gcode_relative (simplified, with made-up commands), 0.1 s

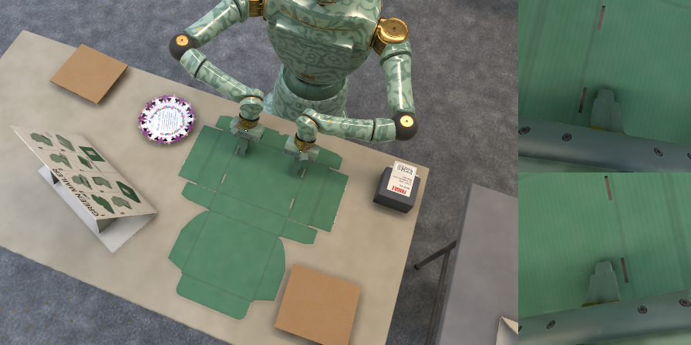R 580 -109 758, 43 2 -90, 1 -100 -1, 0. L 587 89 758, 42 -1 -91, 0 -100 1, 0. Base. Camera 1225 174 2140, -39 -13 -91, -36 93 1

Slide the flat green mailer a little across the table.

T1 G91 G1 X1.0 Y-0.4 Z0.0
